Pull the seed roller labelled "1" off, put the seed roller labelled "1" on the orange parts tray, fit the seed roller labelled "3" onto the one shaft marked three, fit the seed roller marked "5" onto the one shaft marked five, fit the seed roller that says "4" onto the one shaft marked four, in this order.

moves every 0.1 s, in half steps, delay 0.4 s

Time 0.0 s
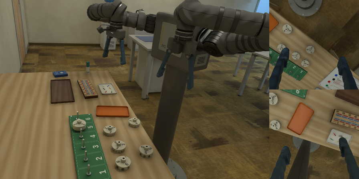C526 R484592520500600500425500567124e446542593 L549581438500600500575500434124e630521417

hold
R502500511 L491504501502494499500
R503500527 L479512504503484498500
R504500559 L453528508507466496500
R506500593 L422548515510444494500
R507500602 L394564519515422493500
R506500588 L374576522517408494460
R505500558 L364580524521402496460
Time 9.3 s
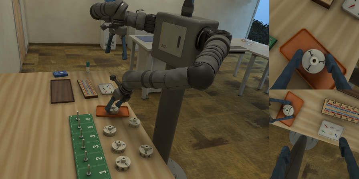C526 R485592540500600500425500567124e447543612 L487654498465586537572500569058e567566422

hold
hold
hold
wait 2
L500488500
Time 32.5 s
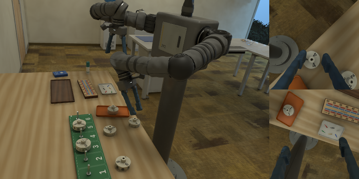C526 R485592540500600500425500567124e447543612 L519639470541587472444499417040e551563432

L500510500
L500520500
L498534501
L498544501
L498550501
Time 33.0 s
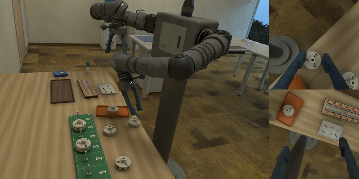C526 R485592540500600500425500567124e447543612 L520640471541587472444500417040e551563432

L500544500500500500500
L500534500
L500522500
hold
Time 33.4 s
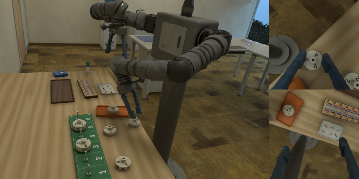C526 R485592540500600500425500567124e447543612 L519647471541587472444500417040e550567433

L500504500
hold
L500500500500500500460
hold
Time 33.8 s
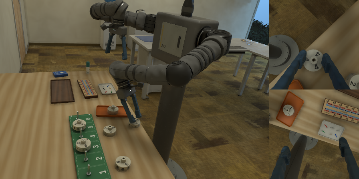C526 R485592540500600500425500567124e447543612 L519651471541587472444500417040e550570434

hold
hold
hold
hold
hold
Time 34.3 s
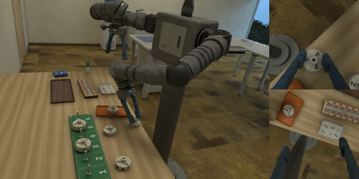C526 R485592540500600500425500567124e447543612 L519651471541587472444500417031e551570434

hold
L500490500
L500474500
L499446498500502500500
L496422498500506500500
L485408491500522500500
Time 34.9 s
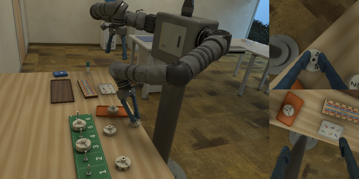C526 R485592540500600500425500567124e447543612 L519651471541587472444500417018e550570434

L472410482499540498500
L456430471499564498500
L442454463499584498500
L431476458499596498500
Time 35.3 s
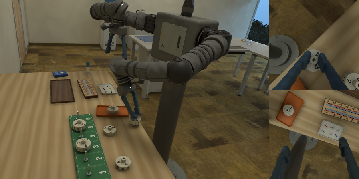C526 R485592540500600500425500567124e447543612 L519640470539587470441500420018e550562432

L429490457500602500500
L426496457500604500500
L426498457501606502500
L425498459501606502500
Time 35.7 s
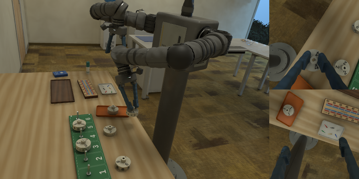C526 R485592540500600500425500567124e447543612 L512631466528587458417500445018e547549434

L426500461501606502500
L426498461499606503500
L427500463498606501500
L427498463501606502500
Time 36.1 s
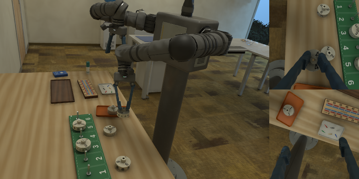C526 R485592540500600500425500567124e447543612 L500630458500587450400500501018e551543431

L428500465501606502500
L430500464501606502500
L430500464501606502500
L433498464501604502500
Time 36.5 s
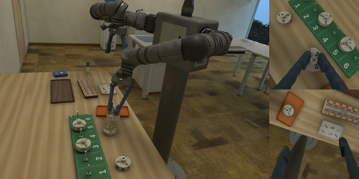C526 R485592540500600500425500567124e447543612 L487631452472587459418501558018e562542423

L434498466504602502500e529498486
L439496467502594503500e508498497
L442494468502584503500
L446496470502578503500
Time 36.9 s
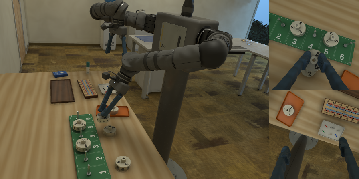C526 R485592540500600500425500567124e447543612 L475631446454587486473501596018e574544417

L450500472501576502500
L451504474501576502500
L460512480502566503500
L468518487500552504500
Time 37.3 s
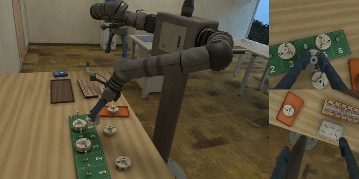C526 R485592540500600500425500567124e447543612 L465631440453588511523500597018e573545417

L481518493500532504500
hold
hold
hold
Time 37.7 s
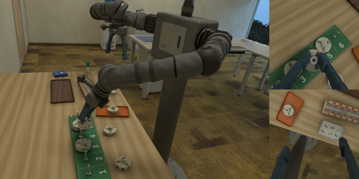C526 R485592540500600500425500567124e447543612 L459632437460587528555499584018e565553421

L500500500500502500500
hold
hold
hold
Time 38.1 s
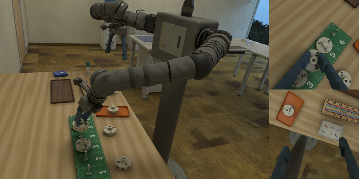C526 R485592540500600500425500567124e447543612 L457634436461586532563500578018e563555423

L500502500
L500506500
L500508500
L500508500
L500508500
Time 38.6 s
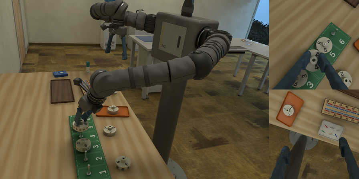C526 R485592540500600500425500567124e447543612 L457634436461586532564500577018e563556423

L500510500
L500512500
L500514500
L500512500
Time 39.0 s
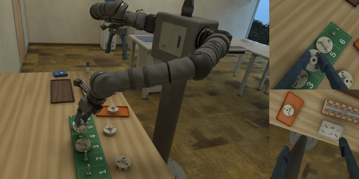C526 R485592540500600500425500567124e447543612 L457635436461586532564500577018e563556423

hold
hold
hold
L500508500
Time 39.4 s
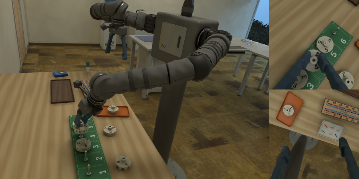C526 R485592540500600500425500567124e447543612 L457638436461586532564500577018e562558423

L500516500
L500526500
L500532500
L500534500
L500534500
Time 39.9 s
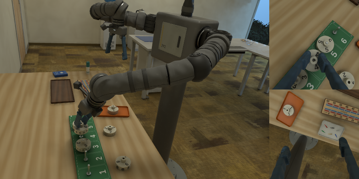C526 R485592540500600500425500567124e447543612 L457639436461587532564500577018e562559423

L500530500
L500526500
hold
hold
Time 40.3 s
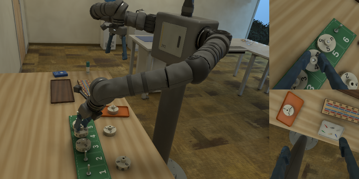C526 R485592540500600500425500567124e447543612 L457643436461586532564500577018e561562424

hold
L500504500
L500500500499500498513
hold
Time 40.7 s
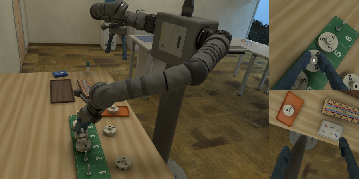C526 R485592540500600500425500567124e447543612 L457646436461586532564500577018e561563425

hold
hold
hold
hold
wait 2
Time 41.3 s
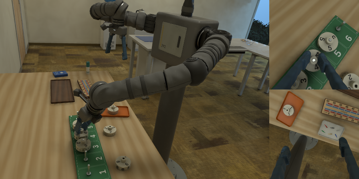C526 R485592540500600500425500567124e447543612 L457646436462587532564500577031e561563425

L500490500
L500478500
L506456501
L512436504
L531414511
L552404522
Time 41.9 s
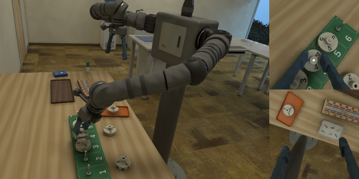C526 R485592540500600500425500567124e447543612 L457645436462587532564500577031e561562425

L574406532
L585420539
L578442534
L559464527
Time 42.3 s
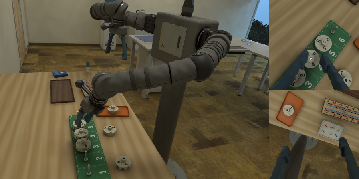C526 R485592540500600500425500567124e447543612 L462630438461587531563500577031e567554420

L534482517
hold
hold
L503500501
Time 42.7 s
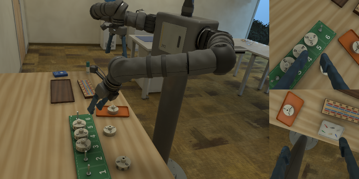C526 R485592540500600500425500567124e447543612 L473621443461587531563501577031e580546415

hold
hold
hold
hold
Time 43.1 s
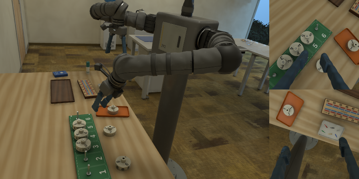C526 R485592540500600500425500567124e447543612 L475620444462587532564500577031e581545414

hold
hold
hold
hold
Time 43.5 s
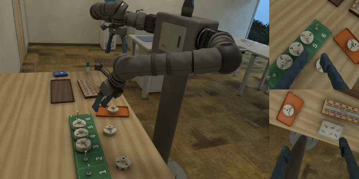C526 R485592540500600500425500567124e447543612 L475620444462587532564500577031e581545414

hold
hold
hold
hold
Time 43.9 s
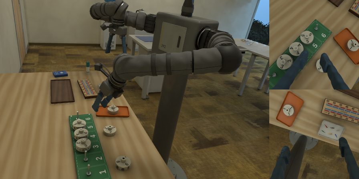C526 R485592540500600500425500567124e447543612 L475620444462587532564500577031e581545414

done
